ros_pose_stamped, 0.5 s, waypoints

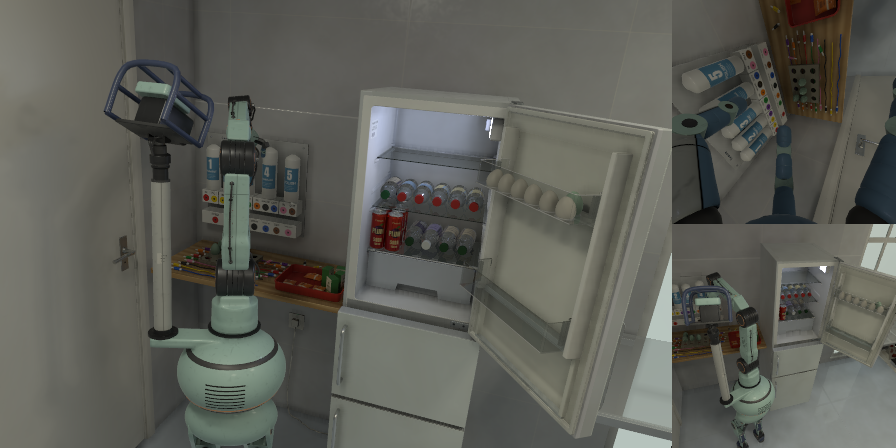R 449 9 548, 55 -8 -83, -37 87 -33, 100, tips 0 -55 147, 97 56 127, -7 4 147. Base. Camera -1445 -181 925, 95 -8 -31, -6 -100 7
pose: {position: {x: 0.4490, y: 0.0090, z: 0.5477}, orientation: {x: -0.230, y: 0.928, z: -0.112, w: 0.270}}
gripper: {position: 0.1002}
thumb: {thumb_x: 0.0000, thumb_y: -0.0546, thumb_z: 0.1465}
index: {index_x: 0.0969, index_y: 0.0560, index_z: 0.1272}
middle: {middle_x: -0.0067, middle_y: 0.0039, middle_z: 0.1465}
base: {forward: 0.0000, left: 0.0000, turn_left: 0.000}

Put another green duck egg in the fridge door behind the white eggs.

pose: {position: {x: 0.5534, y: 0.0452, z: 0.3833}, orientation: {x: -0.235, y: 0.940, z: -0.100, w: 0.225}}
gripper: {position: 0.1009}
thumb: {thumb_x: 0.0000, thumb_y: -0.0548, thumb_z: 0.1465}
index: {index_x: 0.0976, index_y: 0.0564, index_z: 0.1265}
middle: {middle_x: -0.0073, middle_y: 0.0044, middle_z: 0.1461}
base: {forward: -0.0002, left: -0.0002, turn_left: 0.000}
